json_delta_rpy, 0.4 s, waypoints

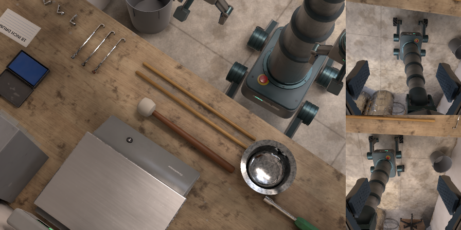R 390 -230 369, 0 0 -100, 0 -100 0, 96. L 371 95 372, 0 0 -100, 0 -100 0, 96. Camera 915 1 1403, -25 -15 -96, -52 85 1

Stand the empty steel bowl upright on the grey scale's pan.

{"right": {"position": {"x": 7.0, "y": 8.5, "z": -8.9}, "rotation": {"roll": 1.2, "pitch": 0.2, "yaw": 0.0}, "grip": 0.91}, "left": {"position": {"x": -0.5, "y": 0.2, "z": -0.3}}}
